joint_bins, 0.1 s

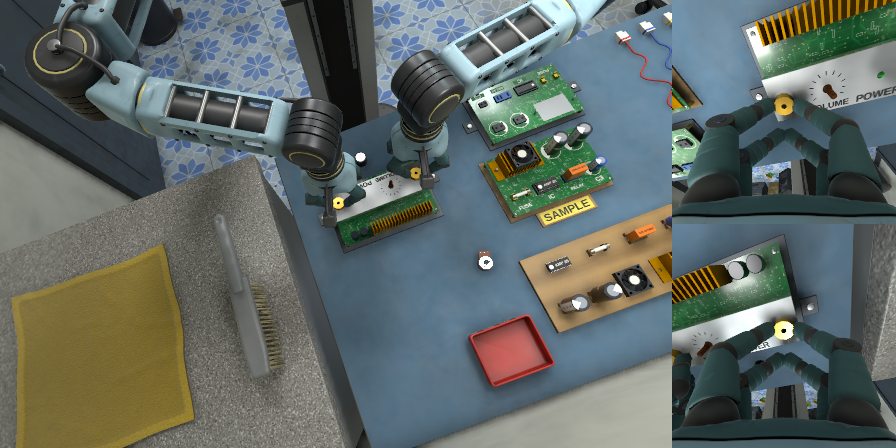R joints 87 29 -98 96 -89 82 -15, 448 -72 54, -9 1 -100, -14 -99 0, 15, tips 19 -16 131, 19 16 131, -19 6 127, -19 -6 127. L joints 66 29 -74 102 -106 100 -29, 426 75 53, -8 1 -100, -15 -99 0, 15, tips 18 15 130, 19 -16 131, -19 -5 128, -19 7 128. Torso joints 712. Base. Camera 731 -40 660, -35 -7 -93, 19 97 -14

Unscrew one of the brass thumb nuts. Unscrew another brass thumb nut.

129 128 127 128 126 130 87 0 128 128 128 128 128 128 128 128 128 128 128 128 125 126 131 127 126 127 168 0 128 128 128 128 128 128 128 128 128 128 128 128 128 128 128 128
